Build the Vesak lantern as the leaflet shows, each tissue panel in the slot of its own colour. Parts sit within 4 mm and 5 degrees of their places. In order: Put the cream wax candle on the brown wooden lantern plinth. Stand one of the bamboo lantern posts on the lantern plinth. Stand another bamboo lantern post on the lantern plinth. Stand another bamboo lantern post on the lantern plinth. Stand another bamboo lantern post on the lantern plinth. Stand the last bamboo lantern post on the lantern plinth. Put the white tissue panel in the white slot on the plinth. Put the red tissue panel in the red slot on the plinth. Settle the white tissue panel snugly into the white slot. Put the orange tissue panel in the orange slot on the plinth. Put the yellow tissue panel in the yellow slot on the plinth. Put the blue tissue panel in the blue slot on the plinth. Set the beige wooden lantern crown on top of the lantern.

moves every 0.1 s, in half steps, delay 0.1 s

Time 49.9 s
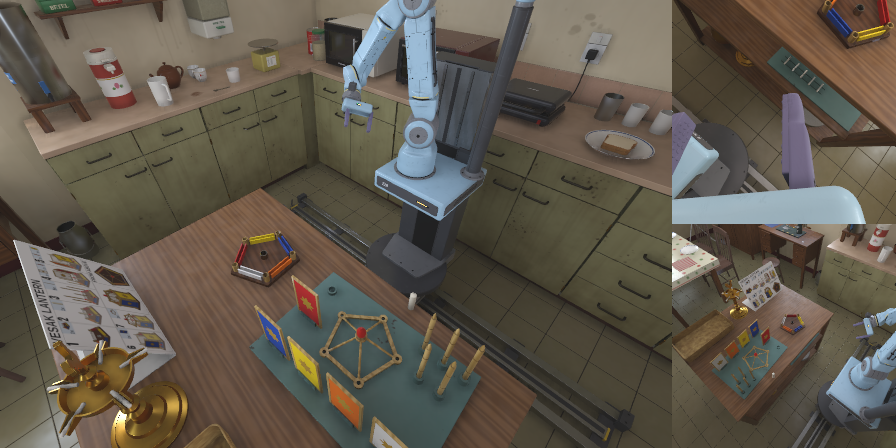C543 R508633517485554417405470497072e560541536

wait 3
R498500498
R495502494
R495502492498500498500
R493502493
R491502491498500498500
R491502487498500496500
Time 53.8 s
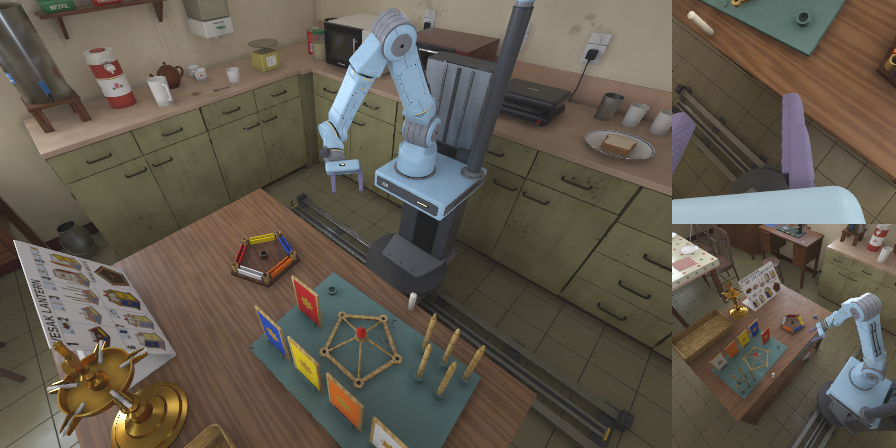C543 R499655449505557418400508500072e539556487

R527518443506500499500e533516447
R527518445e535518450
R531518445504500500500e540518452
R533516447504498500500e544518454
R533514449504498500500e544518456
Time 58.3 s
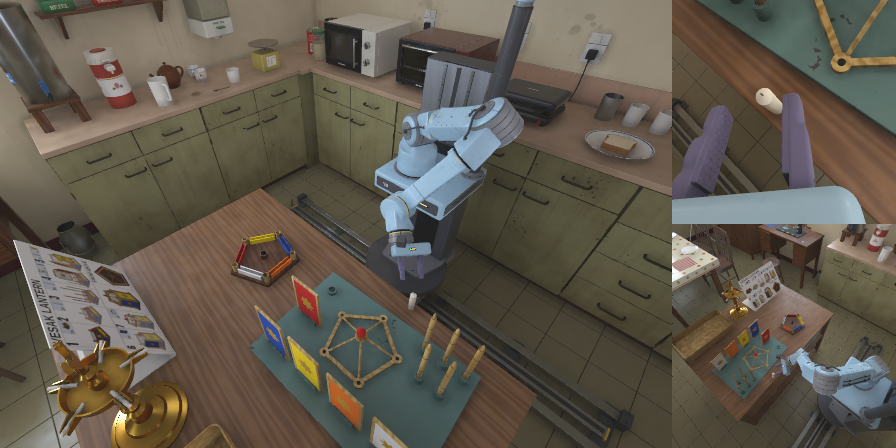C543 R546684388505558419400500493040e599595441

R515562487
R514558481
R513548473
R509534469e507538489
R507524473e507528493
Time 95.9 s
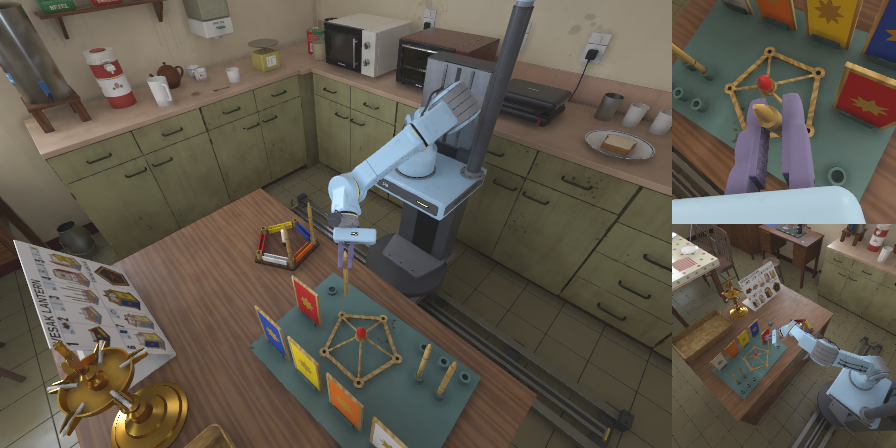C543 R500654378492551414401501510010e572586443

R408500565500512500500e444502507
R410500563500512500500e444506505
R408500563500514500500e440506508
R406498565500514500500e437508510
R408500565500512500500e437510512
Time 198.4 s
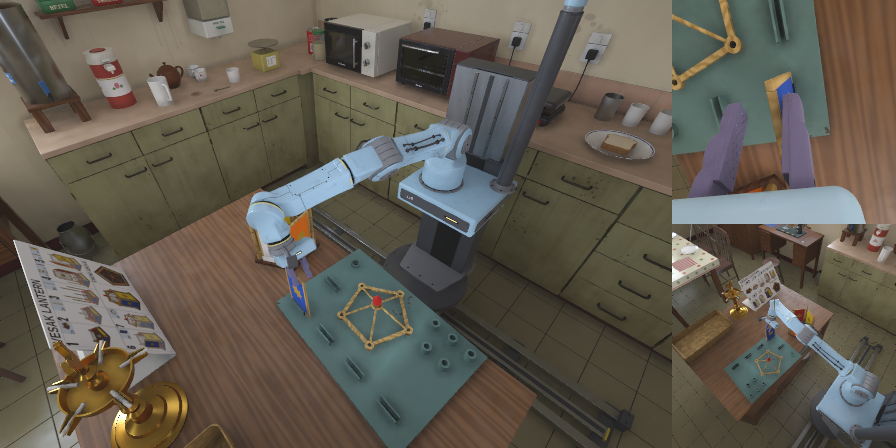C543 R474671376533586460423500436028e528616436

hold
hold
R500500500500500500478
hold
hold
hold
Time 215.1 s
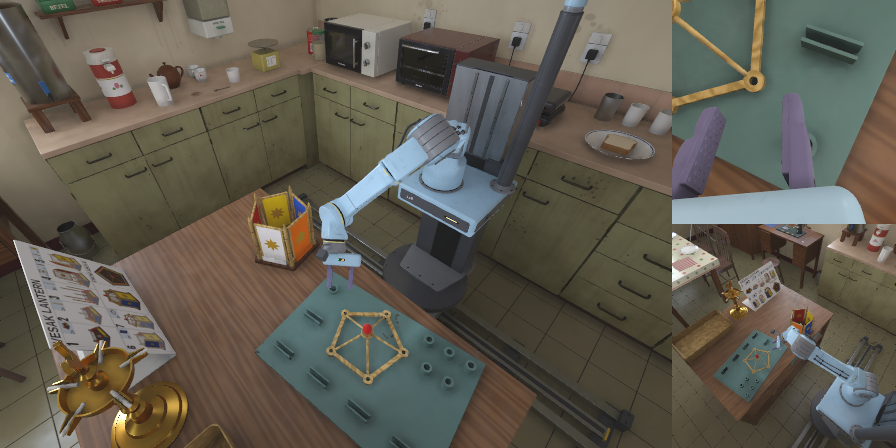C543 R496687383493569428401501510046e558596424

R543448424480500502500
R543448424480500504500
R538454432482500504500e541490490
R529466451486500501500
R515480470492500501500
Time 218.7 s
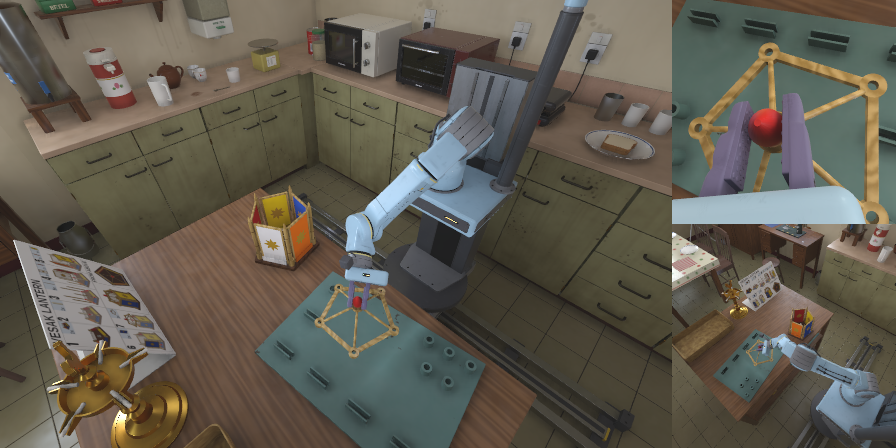C543 R507671362481551416402501522023e574590422

R448434567500522500500
R450436569500520500500
R451440571500520500500
R447442573500522500500
R445446574500522500500e493466535
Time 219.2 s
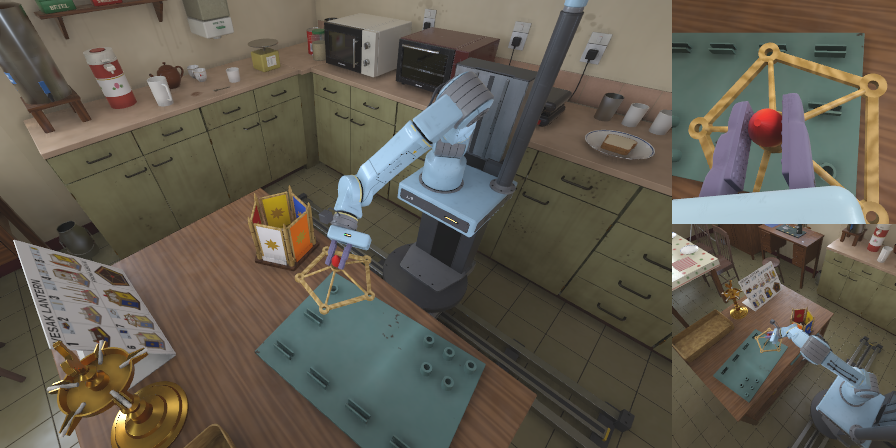C543 R493654380466551421409501540023e572576433

R445450574500520500500e493470533
R445454576500520500500
R443458580500522500500
R443462580500522500500
R442468582500522500500
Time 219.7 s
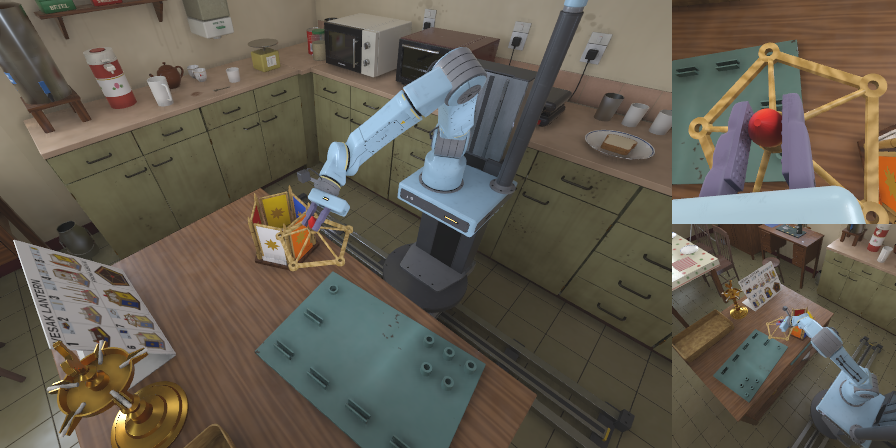C543 R478640402451551429418501558023e569567443

R440472584500522500500
R438478586500520500500
R440486586500520500500
R438492586500520500500e467508509
R440500584500520500500
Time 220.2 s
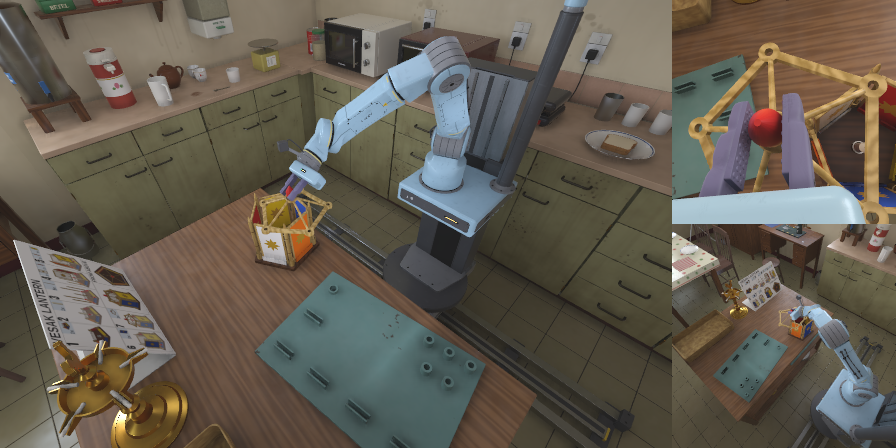C543 R462634425438551441431501573023e562564451

R443508580500518500500
R453516571500516502500
R463524554500512502500
R477532532500508500500
R490536517
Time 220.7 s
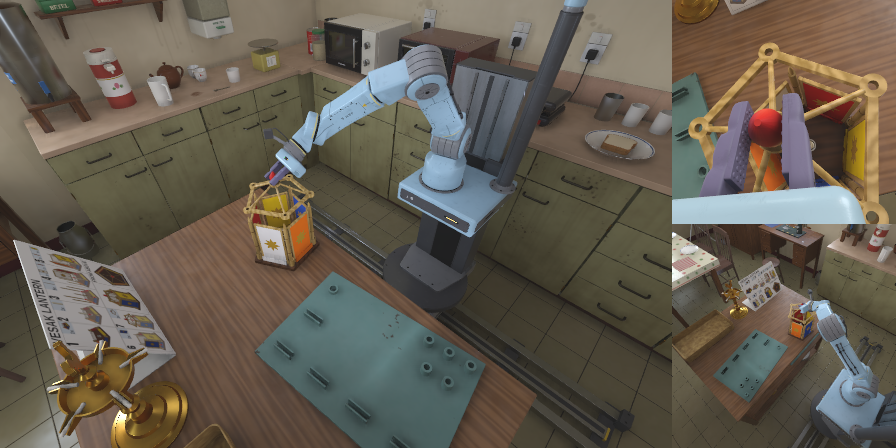C543 R447636445429551451444501583023e551569452

R497524506500502500500
R500508500
hold
hold
R500508498
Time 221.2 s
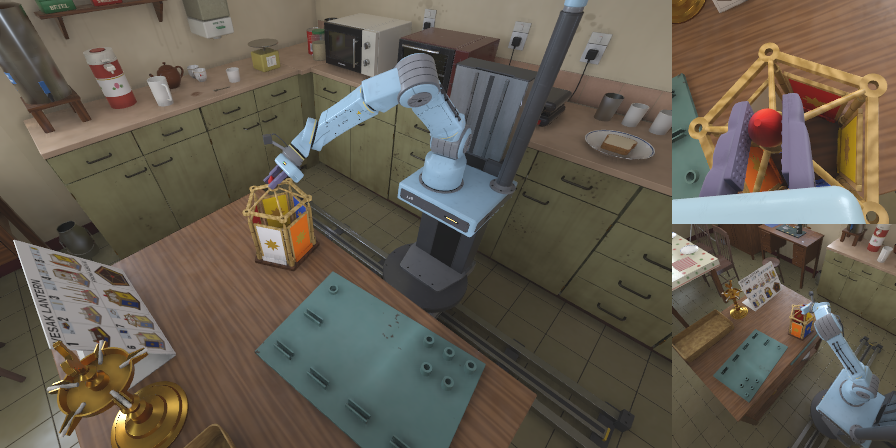C543 R446642447428551453445501584023e548572450

R500518498
R500524498
R500526498
R500526500
R500526500
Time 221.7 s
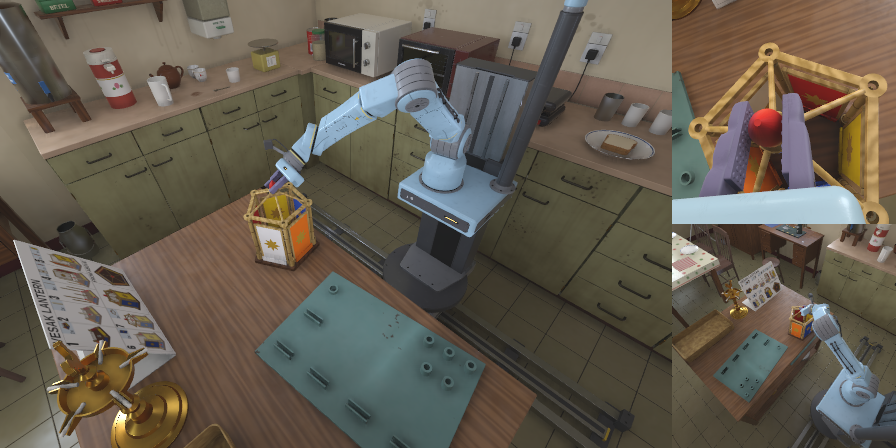C543 R446646447428551453446501584023e547575449

R500516500
hold
hold
hold
hold
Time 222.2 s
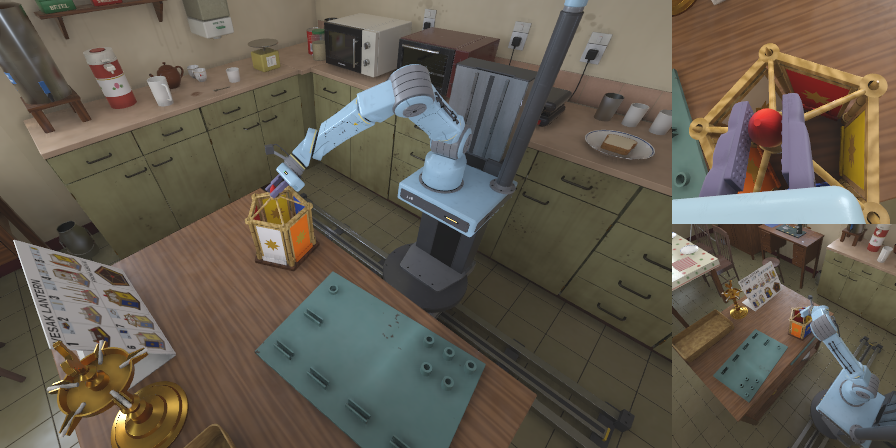C543 R446649447428550452446501584023e545577447

R500504500502500500516
hold
hold
hold
hold
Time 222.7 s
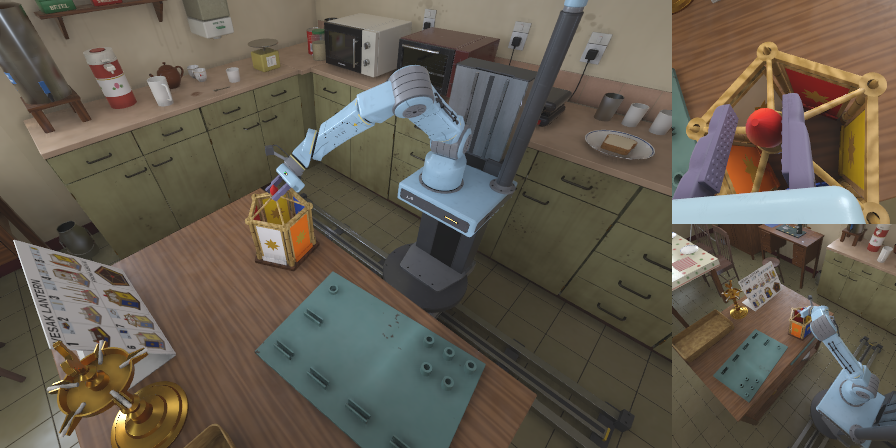C543 R446650447428551453446501584039e545577447

hold
R500498502
R499496506
R503492510
R511484513
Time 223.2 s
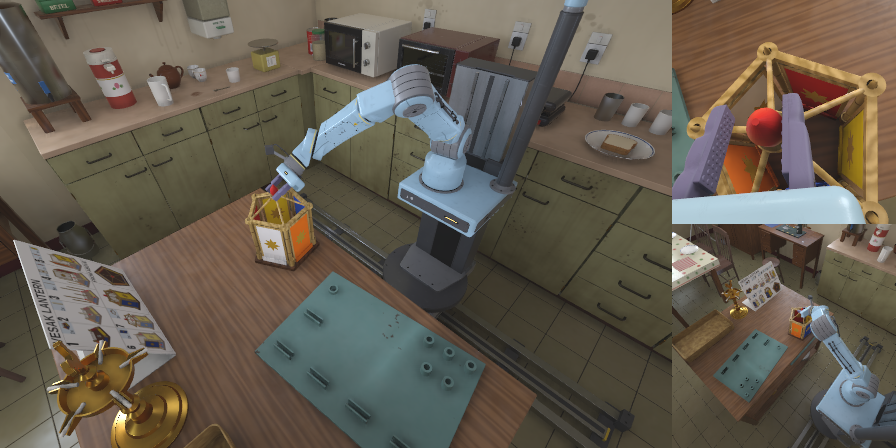C543 R446650447428551453445500584039e545577448

R522474520
R533466525
R547460532e537454527
R562456542e550444535
R573458549e555440547
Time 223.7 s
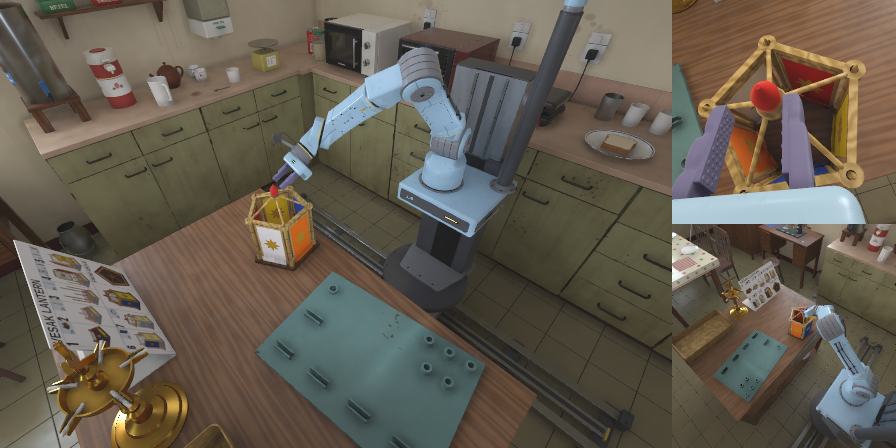C543 R453642453428551453445500584039e551568453

R575464551e555440553
R568472544e549450552
R551482533e538464543
R530488519e525480528
R511494509
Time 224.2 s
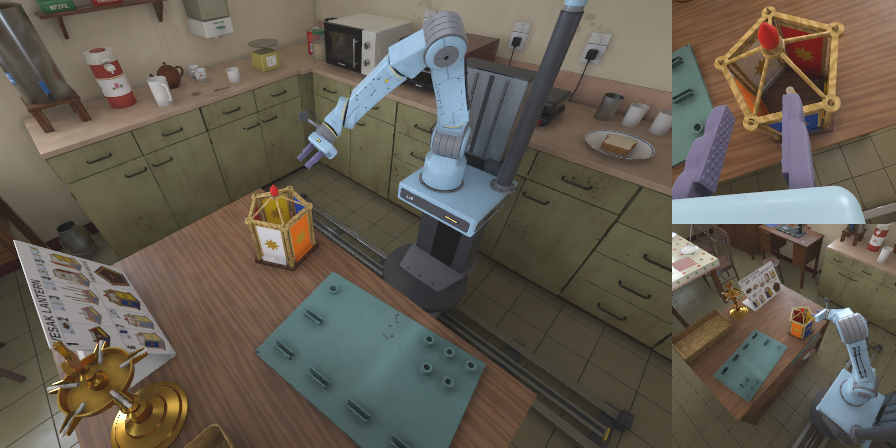C543 R472633465428551453445500584039e565554465

hold
hold
hold
hold
hold
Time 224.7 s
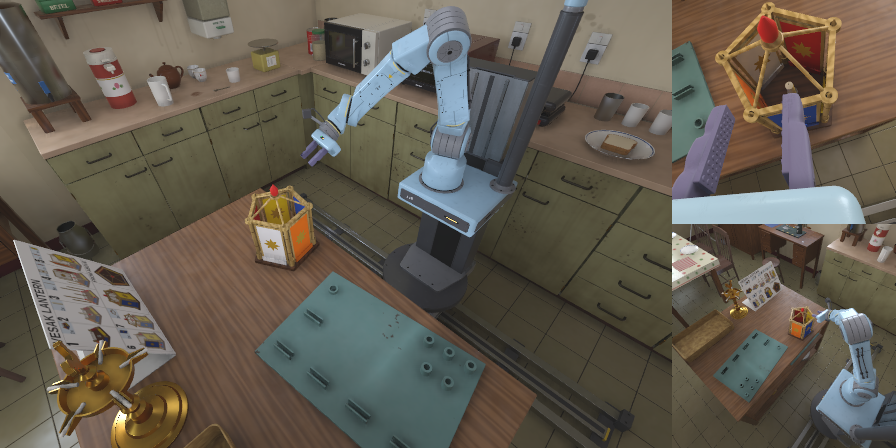C543 R473632466428551453445500584039e567553467

hold
hold
hold
hold
hold
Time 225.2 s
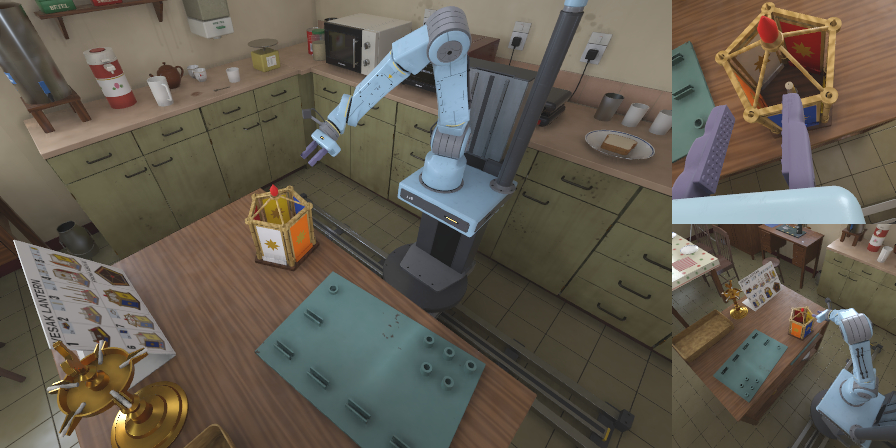C543 R473632466428551453445500584039e567553467

done
